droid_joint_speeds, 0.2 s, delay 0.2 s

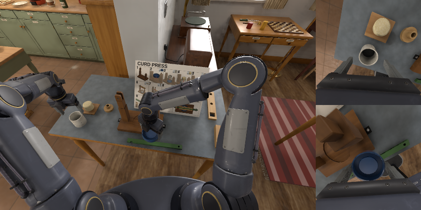R joints -7 46 32 108 -49 56 112, 386 -9 88, 0 0 -100, -66 -75 0, 95. L joints 14 40 -10 71 -14 62 -15, 541 413 109, 0 0 -100, 0 -100 0, 93. Torso joints 503. Base. Head -6 50. Camera 49 -7 711, 63 -7 -77, -11 -99 0

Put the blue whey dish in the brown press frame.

[-0.10, 0.44, -0.17, -0.80, 0.04, 0.14, 0.14, 0.22, -0.01, -0.01, 0.00, 0.00, 0.00, 0.01, 0.00, 0.15, -0.006, 0.000, 0.000, 0.00, 0.00, 0.00]
